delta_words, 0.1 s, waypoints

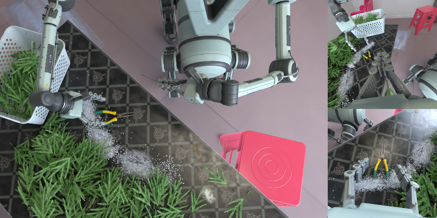R -241 990 256, 53 85 6, 4 5 -100, 80. L -10 872 322, -80 52 31, 34 -3 94, 0. Camera 1095, 0 97 26, 100 0 0

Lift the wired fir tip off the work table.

R left 17 down 18 near 5 tipnear 3 ccw 6 tipleft 2 L left 8 down 29 near 9 tipaway 9 ccw 5 tipright 8
